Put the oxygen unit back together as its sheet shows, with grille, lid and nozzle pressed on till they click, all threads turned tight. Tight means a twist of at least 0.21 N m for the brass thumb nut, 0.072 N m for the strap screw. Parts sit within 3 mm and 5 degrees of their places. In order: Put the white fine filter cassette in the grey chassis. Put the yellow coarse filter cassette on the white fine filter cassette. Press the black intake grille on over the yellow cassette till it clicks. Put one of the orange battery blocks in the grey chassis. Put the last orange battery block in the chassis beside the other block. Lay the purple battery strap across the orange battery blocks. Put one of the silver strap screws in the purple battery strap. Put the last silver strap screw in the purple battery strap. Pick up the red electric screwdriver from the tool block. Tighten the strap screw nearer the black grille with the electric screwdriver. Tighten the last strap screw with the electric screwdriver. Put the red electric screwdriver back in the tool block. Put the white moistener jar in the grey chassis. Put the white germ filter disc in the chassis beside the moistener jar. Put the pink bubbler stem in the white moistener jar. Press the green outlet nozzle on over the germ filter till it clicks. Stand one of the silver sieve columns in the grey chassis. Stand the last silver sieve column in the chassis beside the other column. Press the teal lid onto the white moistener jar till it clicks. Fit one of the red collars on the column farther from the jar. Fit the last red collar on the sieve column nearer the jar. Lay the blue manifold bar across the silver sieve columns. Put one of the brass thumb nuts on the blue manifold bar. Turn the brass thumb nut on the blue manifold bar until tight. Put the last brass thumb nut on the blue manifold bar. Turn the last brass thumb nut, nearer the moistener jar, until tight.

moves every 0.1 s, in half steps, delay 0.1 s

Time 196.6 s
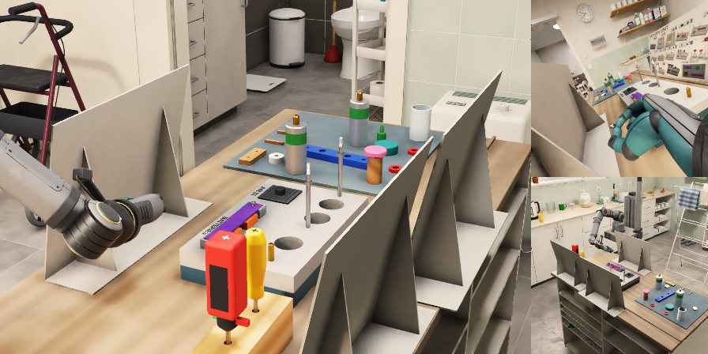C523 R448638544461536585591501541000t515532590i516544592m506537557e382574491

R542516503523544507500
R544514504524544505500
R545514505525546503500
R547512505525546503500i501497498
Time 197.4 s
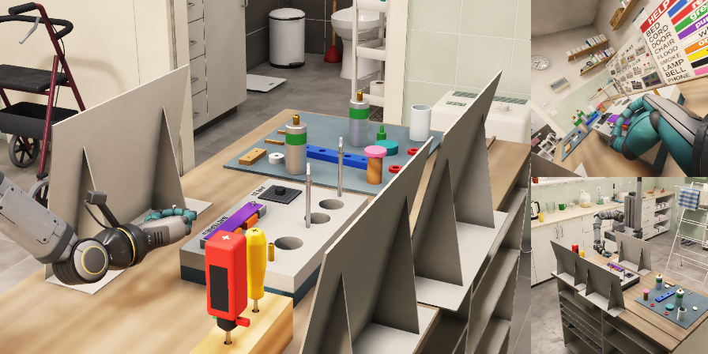C523 R465642547507510599600501493000t515532590i516544591m506537556e382584484

R558510511524544494500
R560510512522544493500m500500499
R556514511520540493500
R550520510517536494500
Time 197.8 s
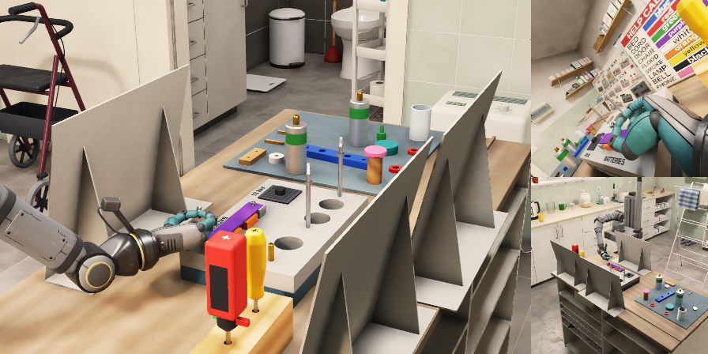C523 R475643549530496595595500470000t515532590i516544591m506538555e384594486

R534526507513524494500
R518530505506514496500
R508524501
R503518499t500502499i500498499
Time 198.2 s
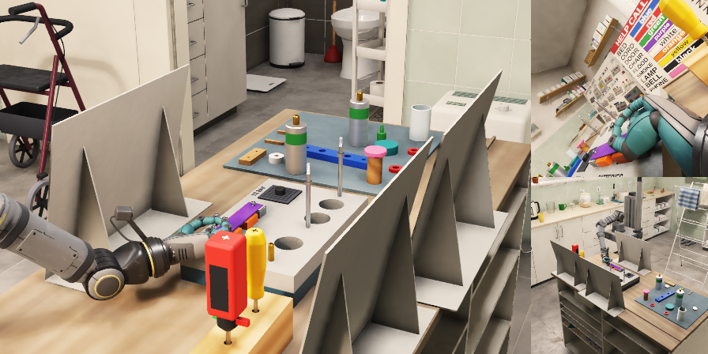C523 R481647550542489590591500458000t515532590i516544591m506537554e386603490

R501510498500502500500m500500501
Rm500500502
hold
Rm500500502
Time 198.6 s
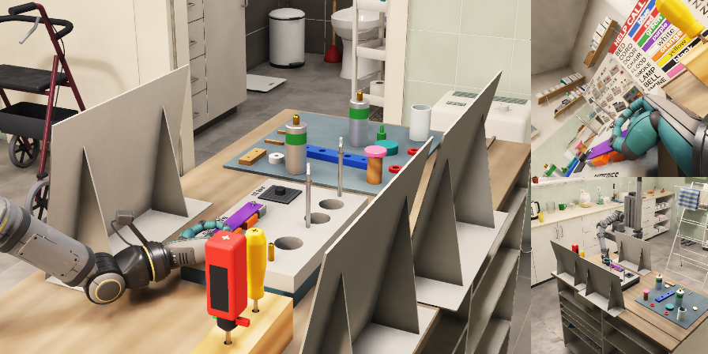C523 R481649550543489590590499457000t515532590i516544592m506537555e386605492

Rt500503499m500500501
Ri500497498
Ri500496498m500500499
Rt501504498
hold
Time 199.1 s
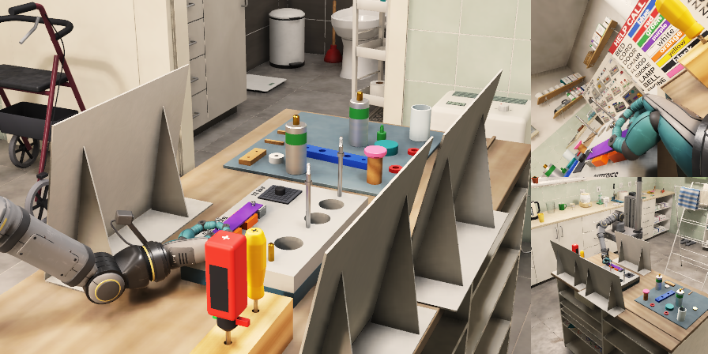C523 R481649549543489590590499457000t515532590i516544592m506537556e386605492

Rm500501499
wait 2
R495504496
R493506491
R492508486
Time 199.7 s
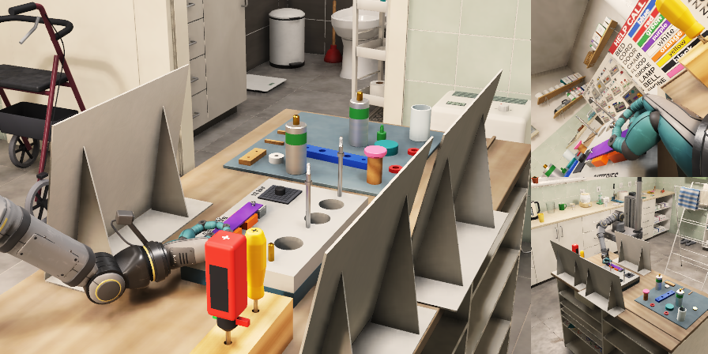C523 R481649549543489590590499457000t515532590i516544592m505538554e386605492

R491510484
R491512484
hold
R497504497
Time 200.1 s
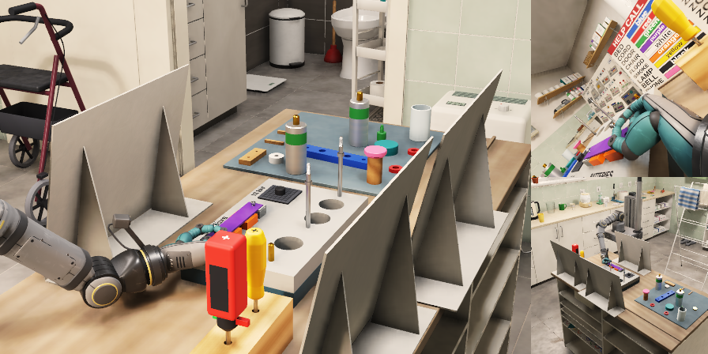C523 R480650547543490590590500457000t515532590i516544592m505538554e385605490

R498502499i501497498
hold
hold
Rt500504498
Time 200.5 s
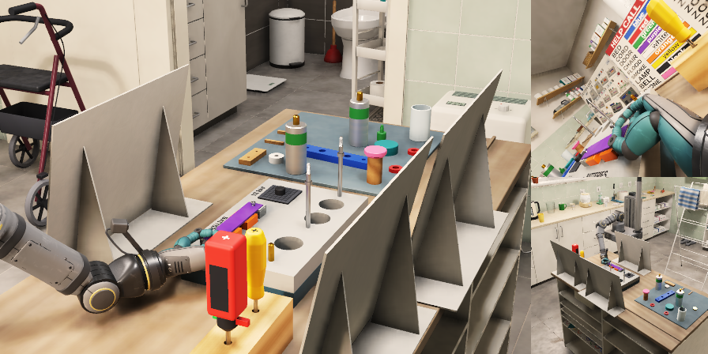C523 R480651546543489589590500456000t515532590i516544592m505538554e385605490

hold
hold
R498500510
R499500513
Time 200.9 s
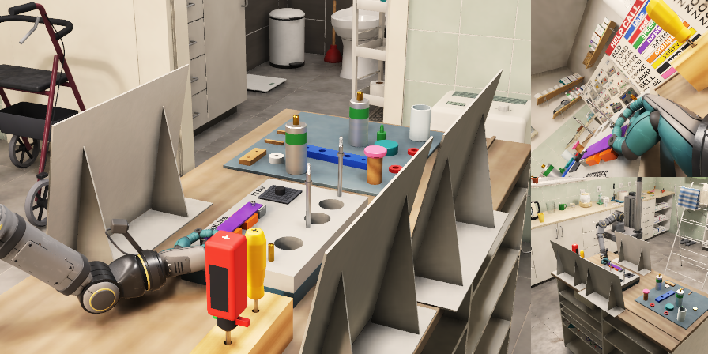C523 R480651546543489590590500456000t515532590i516544592m505538554e385605490

hold
hold
hold
R500500517
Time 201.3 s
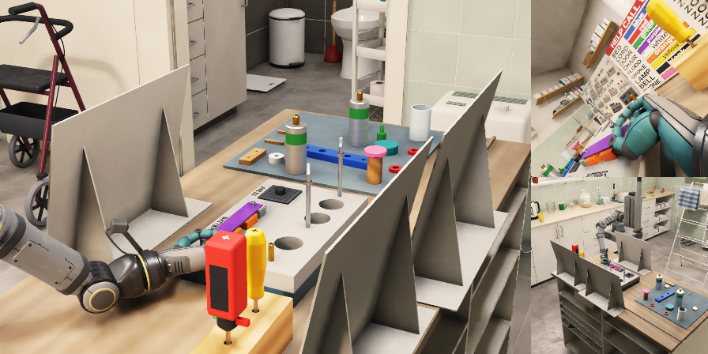C523 R480651546544489589590500456000t515532590i516544592m505538554e385605490

R499500519
hold
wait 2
R500500522
hold
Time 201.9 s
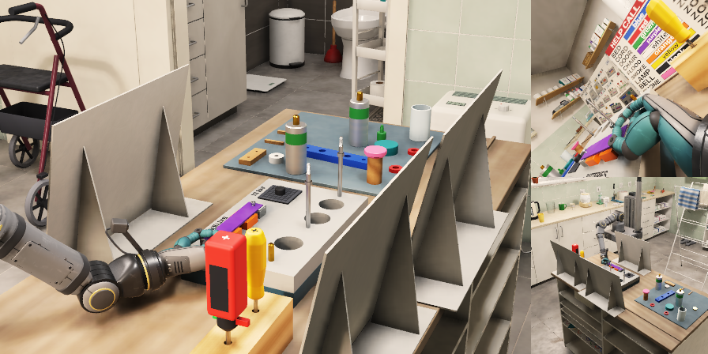C523 R480651546544489589590500456000t515532590i516544592m505538554e385605490

R500500523
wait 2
R498500512502498501500
R496500500502500501500
R494500498501504503500
R494500498501508503500
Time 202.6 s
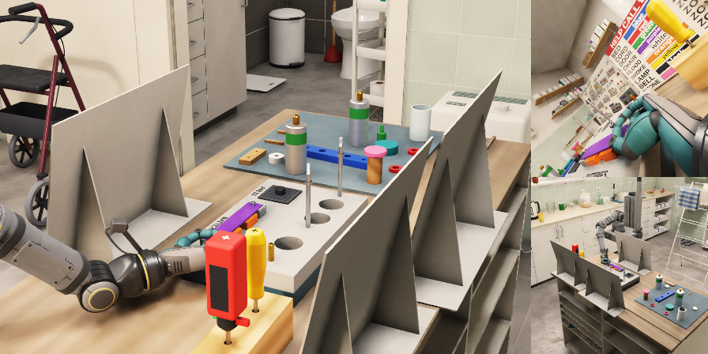C523 R480651546544490589590500455000t515532590i516544592m505538554e385605490

R496498499499514502500
R497498501499520502500
R497498501499524502500t500503499
R497498501499526502500t500502499i500497499m500499501
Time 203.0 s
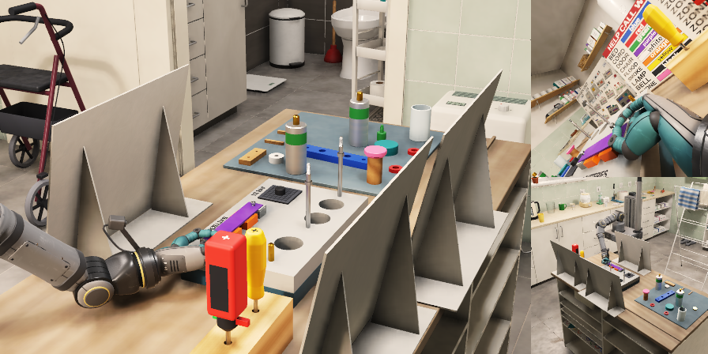C523 R480651546550490586586501450000t515532590i516544592m505538554e385605489

R499498502498528499500m500499502
R499498502498528499500
R499500504500526500500m500500502
R499500502499524502500
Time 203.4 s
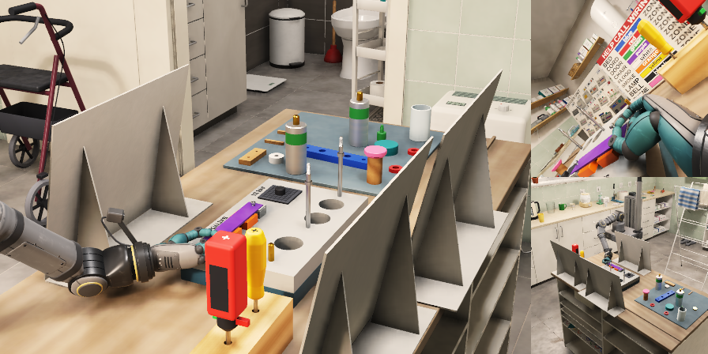C523 R480651546563491577578500437000t514532590i516544592m506537556e385605490

R499500502499520502500
R499498502500514500500
R499498502500510500500
hold
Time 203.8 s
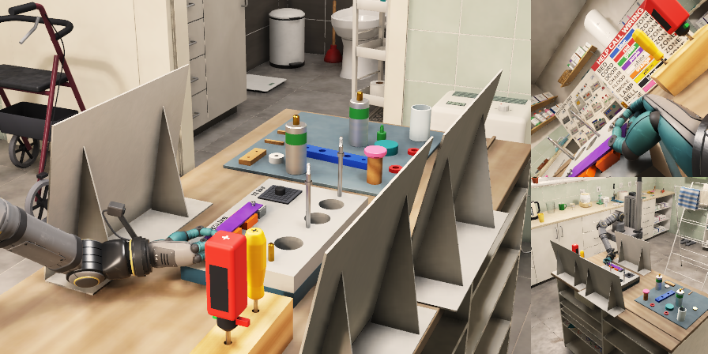C523 R480651546571492569570501428000t514532590i516544592m506537557e386606491

hold
hold
Ri501497498
hold
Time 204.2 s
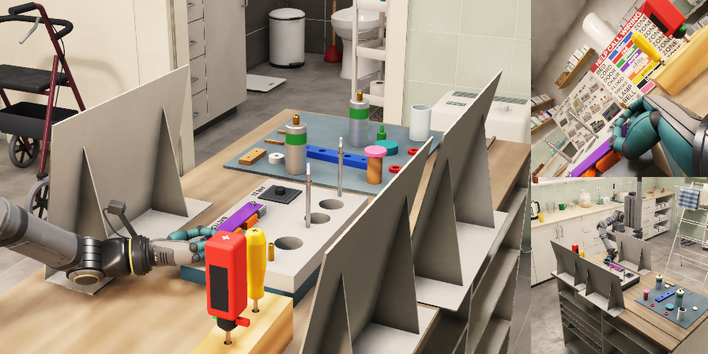C523 R480651546573492568568501427000t514532590i516544592m506537557e386607492

hold
hold
hold
hold
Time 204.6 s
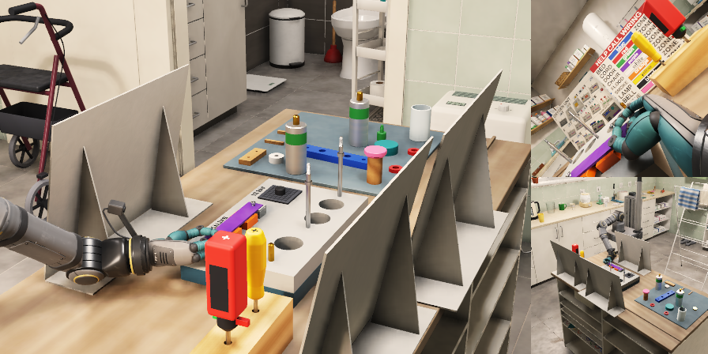C523 R480651546573492568568501427000t514532590i517543592m506537557e386607492

hold
R498498499
hold
R500496500504498500500
R500498500507496498500
R499498502509496499500
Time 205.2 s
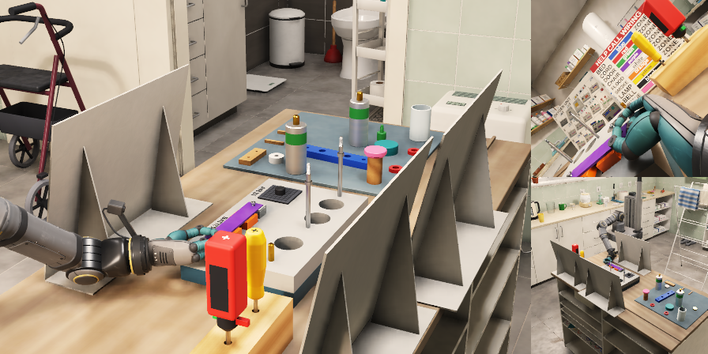C523 R480651546573491568568501427000t514532590i517543592m506537557e386607492

R499500502511496500500
R499500502511496500500
R499500502511496500500i500497498
Rt501504498m500500499
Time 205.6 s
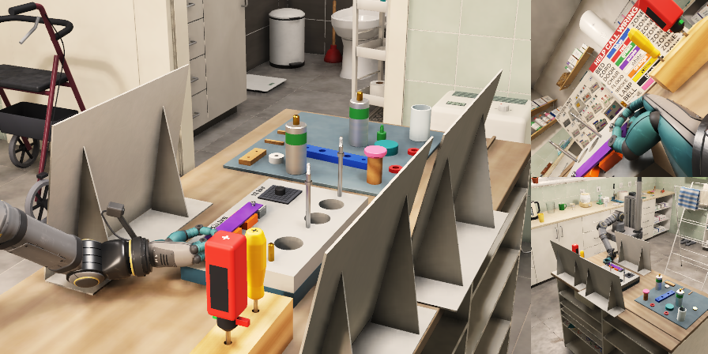C523 R480651546571487569570505429000t514532590i517543592m506537556e385607492

Ri500496497
Rm500500498
hold
hold
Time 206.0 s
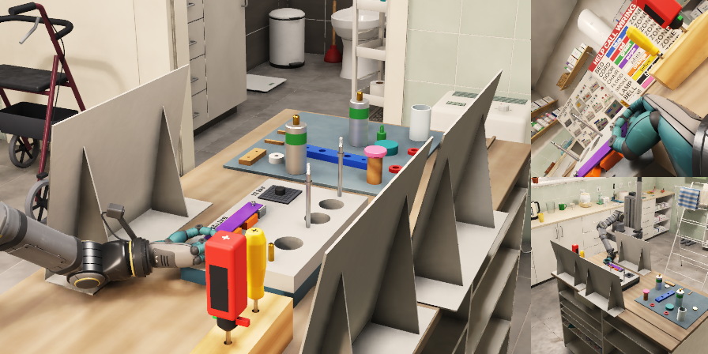C523 R480651547570486569571507430000t515532590i516543592m506538555e385608491

R500500500t501503499i501498499
Rm500500501
hold
Ri500497498m500499502
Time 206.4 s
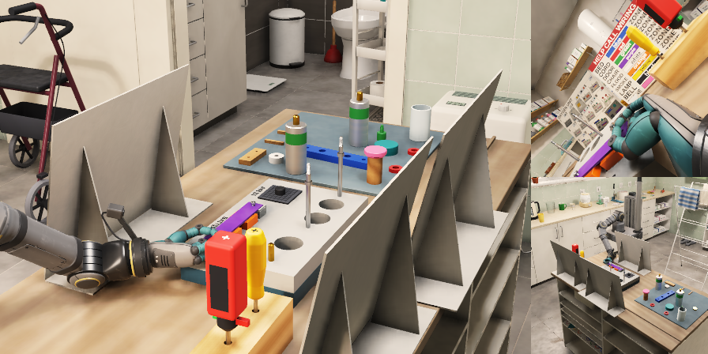C523 R480651547571486569571507430000t515532591i517544592m506538554e385608492

hold
Rt500504498i500496498m500500501
R503498499
R503498497m500500499
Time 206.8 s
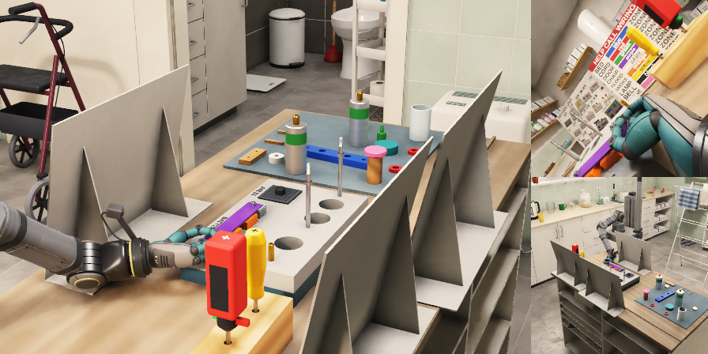C523 R480651547571486569571507430000t515532591i516544592m506537555e385608492

hold
R501498496t501503498
Rt500502499i500497498m500500501
Rm500500502
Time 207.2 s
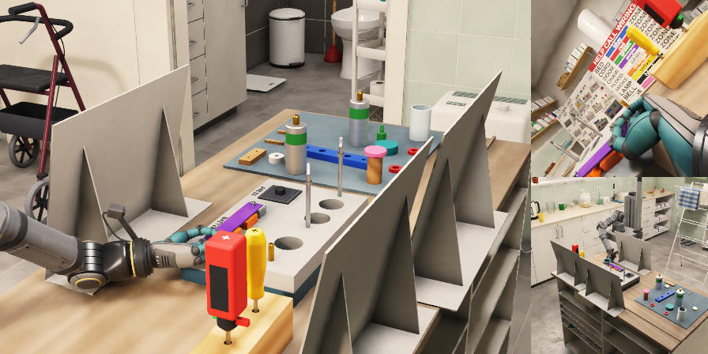C523 R480651546571486569571507430000t515532591i516543592m506537554e385608492

R501498498
Rm500500502
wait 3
R501498498
R501500498
R501502498
R501504498
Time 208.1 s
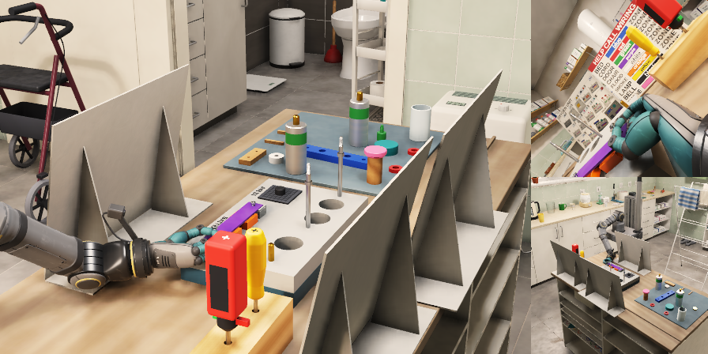C523 R480651546571486569571507430000t515532591i516543592m506537556e385608492

R500504500
hold
hold
Rt500503498i501497498
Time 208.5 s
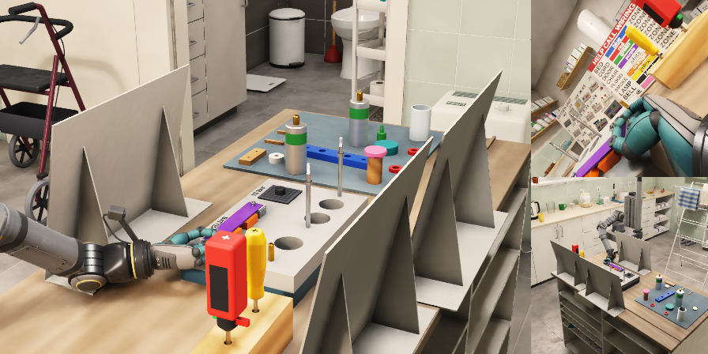C523 R480651546571486569571507430000t515532591i516543592m506537556e385609492

Rt500504498m500500499
hold
hold
Rt500502499
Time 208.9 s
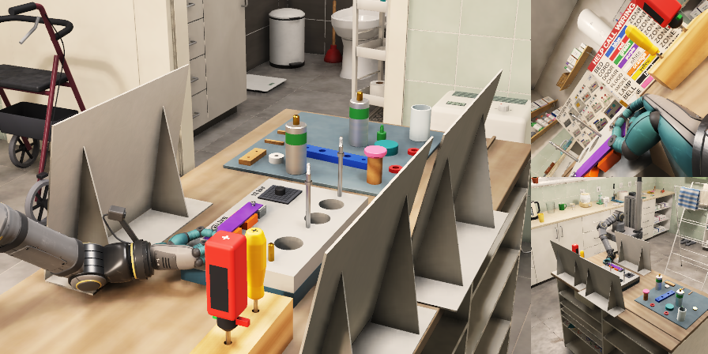C523 R480651546571486569571507430000t515532590i516543592m506537555e385609492

hold
Rm500500501
Rt500503499
hold
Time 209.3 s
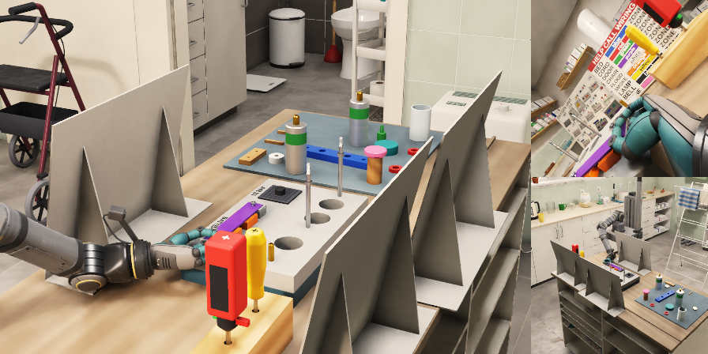C523 R480651546571486569571507430000t515532590i516543592m506537555e385609492

hold
hold
hold
hold
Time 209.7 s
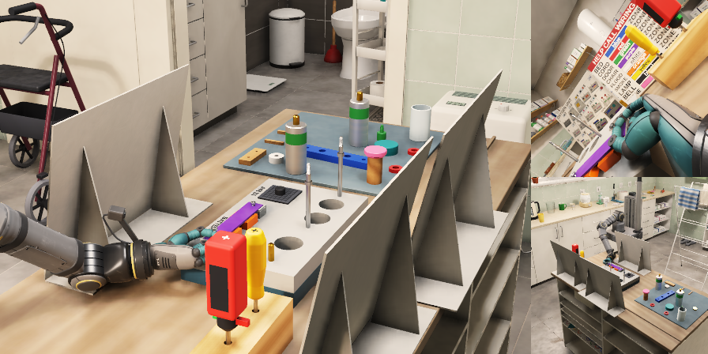C523 R480651546571486569571507430000t515532591i516543592m506537556e385609492

hold
hold
hold
hold
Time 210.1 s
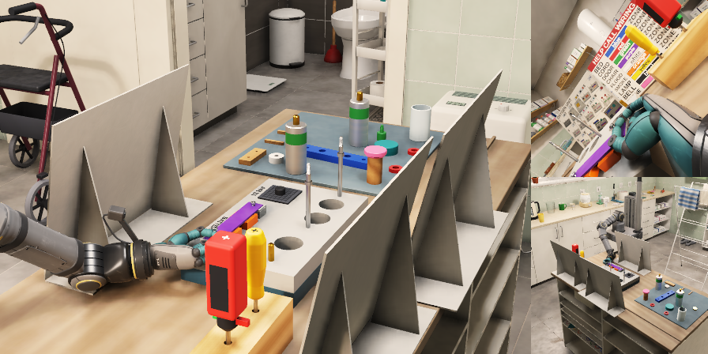C523 R480651546571486569571507430000t515532591i516544592m506537556e385609492

R501500498
R499502497
R498504499
R498504499
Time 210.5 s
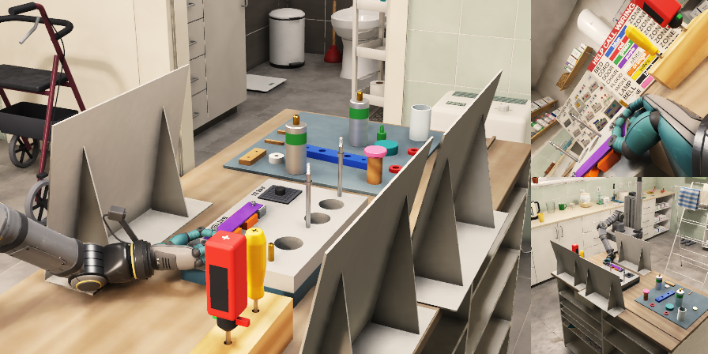C523 R480651546571486569571507430000t515532591i516544592m506537556e385609492

Rt500502499i500498499
Rt500501500i500499500
Rt500499500i500501500
Rt500498500
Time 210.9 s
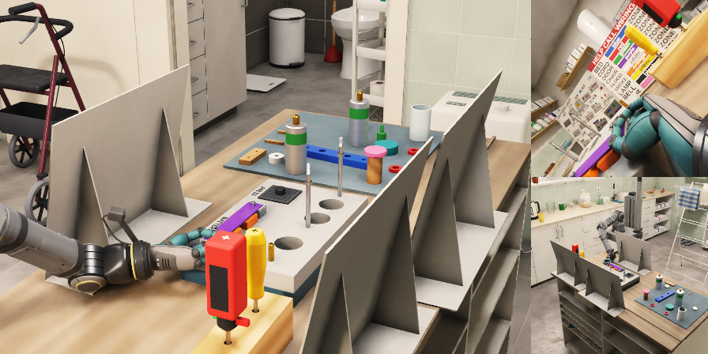C523 R480652546571485569571507430000t515532591i516544592m506537556e385609492

Rt499497500i500502500
Rt499497500i500503500
Rt499493501i499509500m500500501
Rt499493501i499510500m500499503
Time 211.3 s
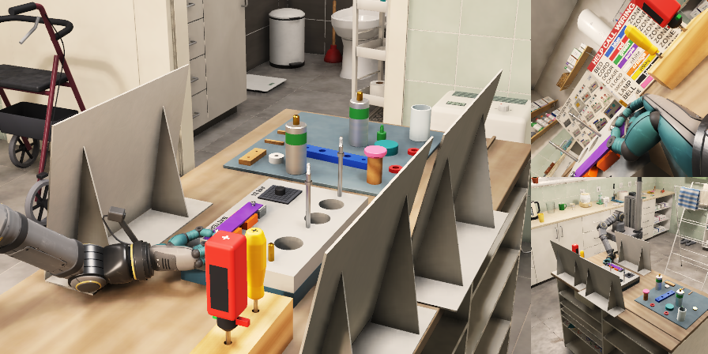C523 R480652546571486569571507430000t515529591i517546592m506537556e385609492

Rt499493500i499509500m499500506
Rt499496499i498505500m499500506
Rt499501499i498501500m499501506
Rt500504499i500497499m500500503
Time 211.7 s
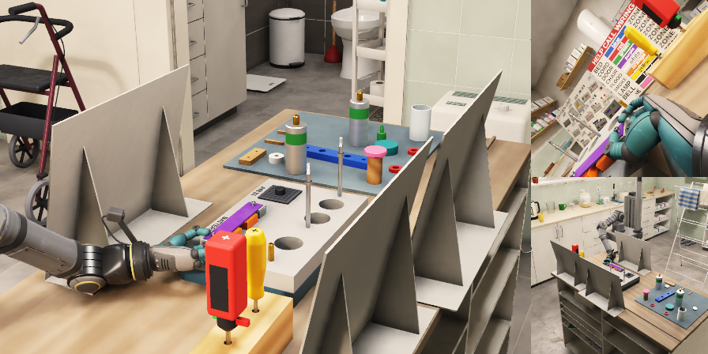C523 R480652546571486569571507429011t515522591i515555592m505536559e385609492

Rt500506498i500495498m500500499
Rm500500498
Ri500497499m500500498
R499502502m500500497
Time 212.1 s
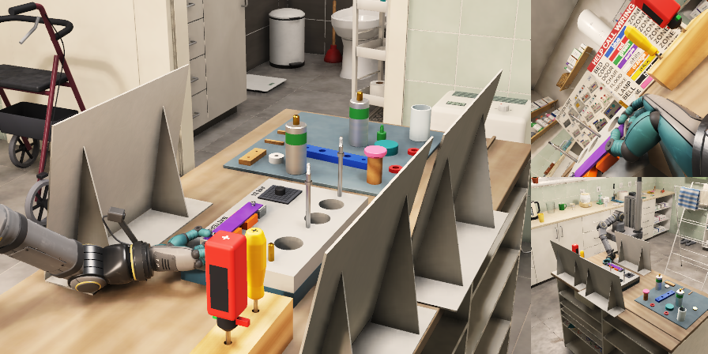C523 R480652546571486569571506429005t515527589i515552590m505537558e385609492

hold
R500490500i500498500m500500498
R500466500t500502500m500501498
R491444484497496503500i500498500
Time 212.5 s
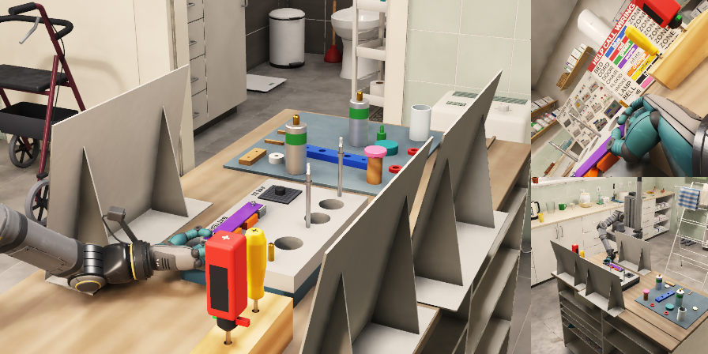C523 R480651546571486569571507430003t515528589i515550590m505537556e385609492

R472432455490490509500t500498501i500502501m500500504
R454440424481484516500
R439456402474480522500e442384400
R431474390470478527500t500499501m500500502e428386408
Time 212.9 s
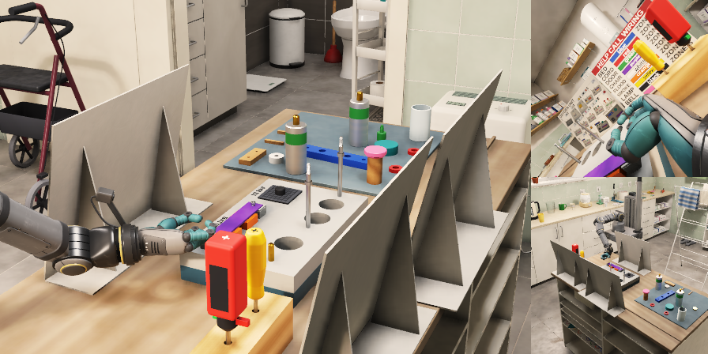C523 R476642539567494574574506433005t515527590i515552591m505537558e383597483

R426486386468476526500m500500502e419394420
R424494385467476526500e416402435
R425498383465476525500m500500502e413412447
R425500383463476524500m500500502e410424455
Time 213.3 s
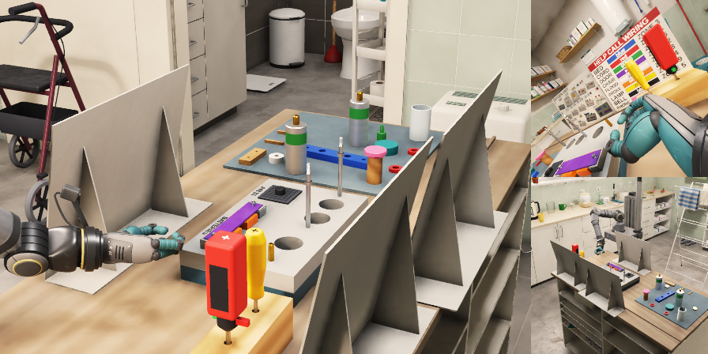C523 R464640521557517581581506442006t515526591i515552591m505537561e371580469

R427502384463476524500e411438459
R427504384464476522500e413450464
R427508382462478522500e419456475
R429508383461478519500e435452492
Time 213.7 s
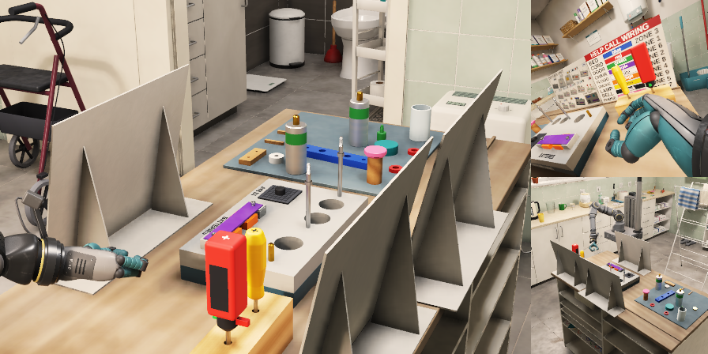C523 R452641503543539582587506452005t515526591i515552591m505536562e357569462

R430510387461478519500
R438508399466480517500
R448508418472484513500
R462504443479488509500
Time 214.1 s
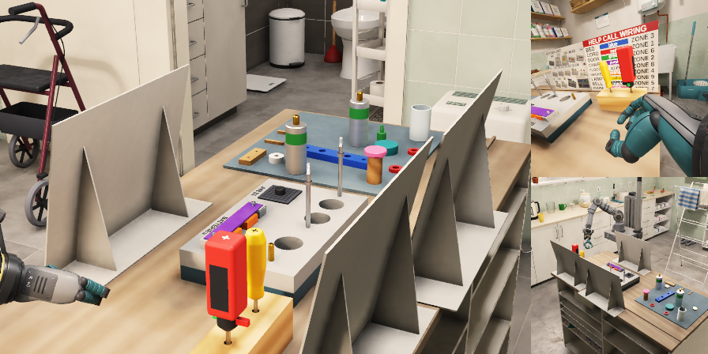C523 R441643485529559575592505460005t515526591i515552591m505536562e348561463

R478502468
hold
hold
hold
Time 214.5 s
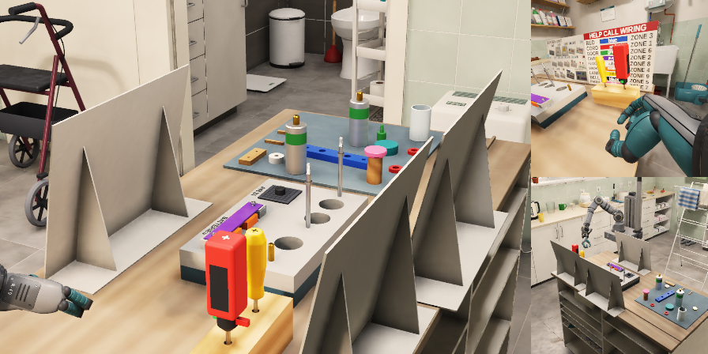C523 R437643480524565572593505464005t515526591i515552591m505536562e348557465

hold
Rt500499501i499501501m500500501
Rt500494507i499509509m500500509
Rt500482513i499521514m499512529
Rt501473512i502531511m499537540
Rt499473506i504524504m500549532
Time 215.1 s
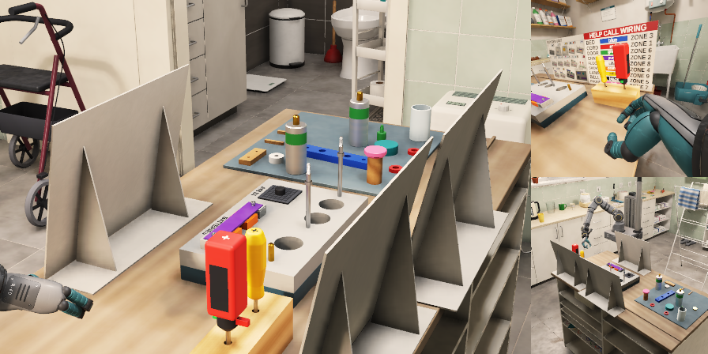C523 R437643480524565572593505464017t515520598i514562601m505537574e348557465

Rt499482501i505513499m500542514
Rt498489499i504505499m501523502
Rm501509499
Rt499497499
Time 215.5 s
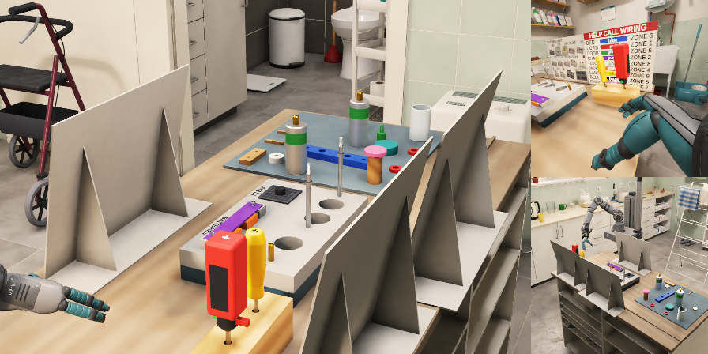C523 R437643480524565572593505464081t514493604i519586605m504586606e348557465

Ri501502500
B501504500
Rt500499500i500501500 B503515500
B507529501
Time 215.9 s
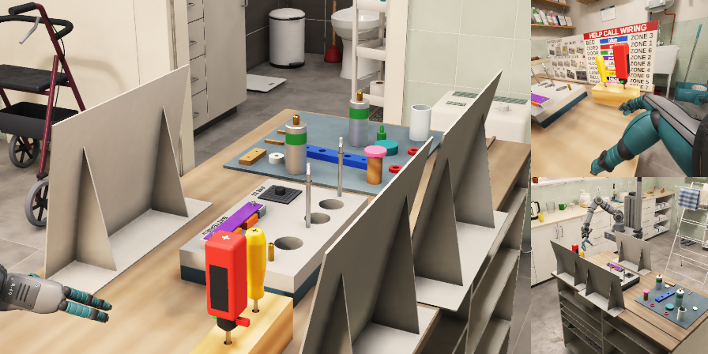C523 R437643480524565572593505464081t513490603i520588605m505589605e348557465

B510542501
B512551501
B512556501
B512556501
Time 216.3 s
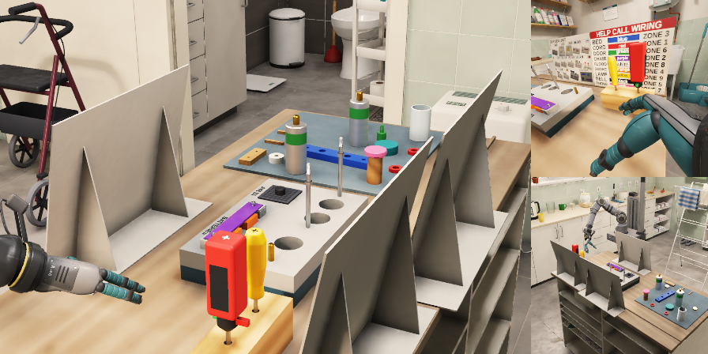C523 R448643494524565572593505464081t513489603i520589604m505589605e359557479

B511551501
B510541501
B507529500
B503515500
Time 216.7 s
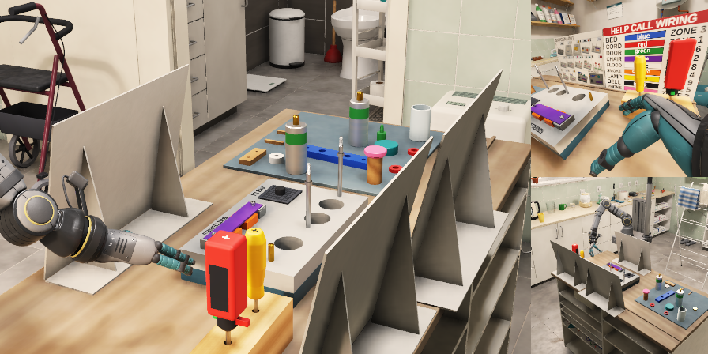C523 R463643512524565572593505464081t513489603i520589604m505589605e373557496

hold
hold
hold
hold
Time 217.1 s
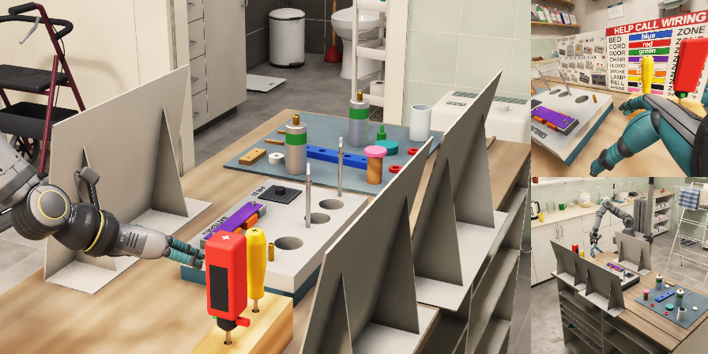C523 R465643514524565572593505464081t513489603i520589604m505589605e375557499

hold
hold
R507474498495500502500t500501500i500497501m500498500
R515448495488498504500t500506501i500491501m500493500
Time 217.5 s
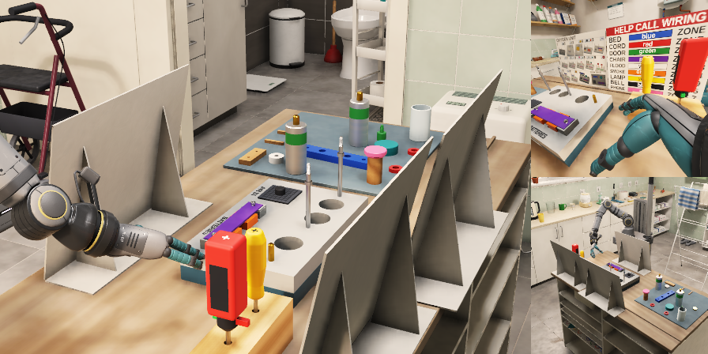C523 R465643515524565572593505464081t513489603i520589604m505589605e375557499

R528420487476498508500t500511501i500486501m500487500
R539406476465498512500t500514501i500488500m500487500
R548400465456498513500t500505501i500501500m500499500
R552402454454500514500t500509500i500499500m500498500
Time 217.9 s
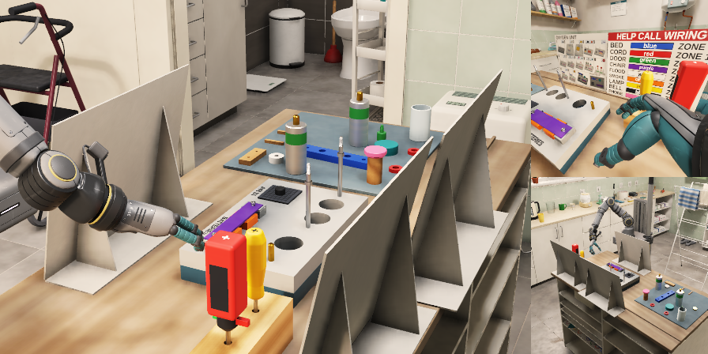C523 R468634512520573565593505465065t513500605i520576606m505578605e377549508

R554406444452500514500t500503500i500498500m500497500
R554412433451502516500t500502500i500498500m500497500
R554420422451502516500m500498500
R551428412451504516500t500501500i500501500
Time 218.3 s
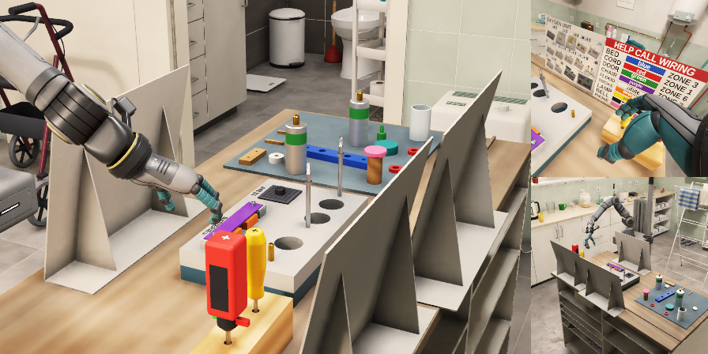C523 R476619503513589543593503464057t513505605i520575606m505575605e381544520

R551438402451504516500t500506500i500497500m500497500
R549448395451504516500t500507500m500497500
R544468397456504515500t500498500i500501500m501500500
R538488407463504512500t500496499i500500499m500501500
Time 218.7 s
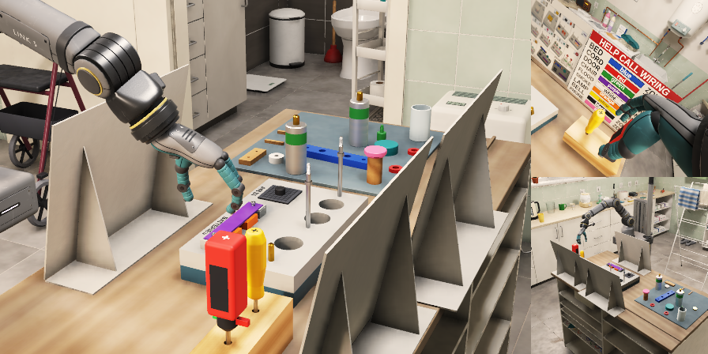C523 R485608487505598518593502462052t513509605i520574606m505573605e389548524

R525510435476504508500m500501500
R513522460485502505500i500499500
R505524481493502502500t500499500
R501520492
